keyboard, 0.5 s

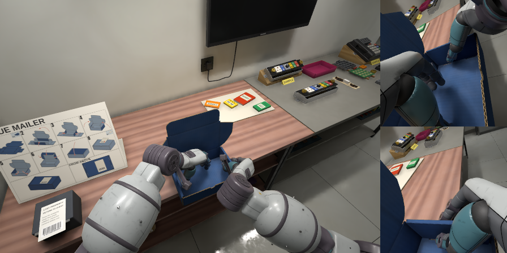R 142 664 460, -34 66 67, 93 12 35, 5, tips 20 39 151, 30 63 153, 6 66 154. L 1 655 403, 3 100 5, -68 5 -73, 90, tips 21 -3 154, 30 -113 155, 6 -114 155. Base. Camera 697, -3 69 72, 100 4 0

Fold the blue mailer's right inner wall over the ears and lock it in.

R> f1 w1 l1 x5 thumb -1 -4 2 index 0 2 3 middle 0 0 3 L> d30 r45 w26 i17 e13 l8 z22 thumb 0 4 -1 index 0 -4 0 middle 0 -3 0
